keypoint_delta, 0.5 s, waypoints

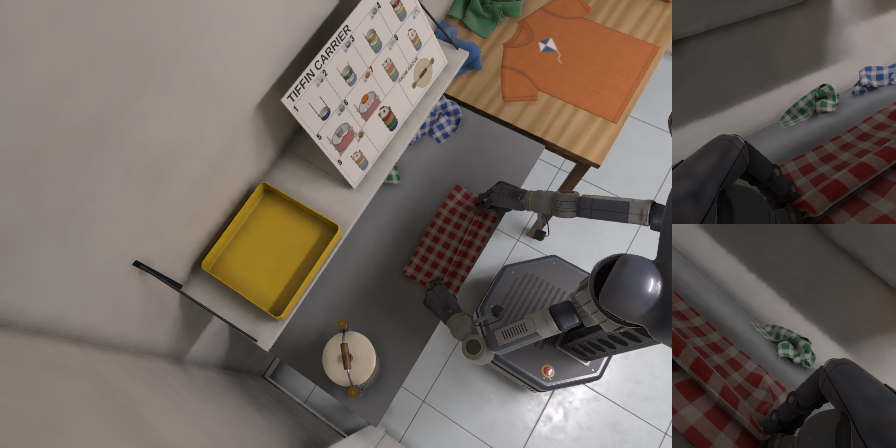R 262 1462 571, -47 87 17, -82 -50 28, 0, tips 13 39 125, 25 48 125, 6 52 126, -10 43 56, -22 42 51. L 109 1461 330, -10 81 57, 63 50 -60, 0, tips 16 -40 125, 24 -50 125, 8 -47 125, -10 -43 56, -22 -42 51. Base. Camera 1484, -12 93 34, 99 13 0

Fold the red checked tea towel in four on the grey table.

R496497500512507497490493505t503490499i498518500m500512499r500497510l501497508 L501498501507506493493495506t499509499i499485500m498482500r500502507l501503508 B500500500
